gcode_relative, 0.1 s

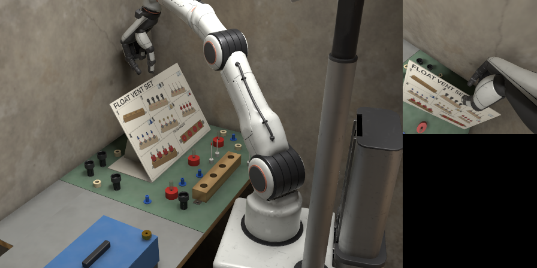R 596 -445 312, -25 6 -97, 94 -23 -26, 19, tips 21 38 177, 22 95 178, 9 62 106, -14 57 94, -30 55 84. Base. Camera -35 1051 959, 24 -84 -49, -96 -27 -1

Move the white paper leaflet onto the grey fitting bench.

G91 G1 X-1.3 Y0.7 Z-6.9 A0.0 B0.0 C0.0 S19.2
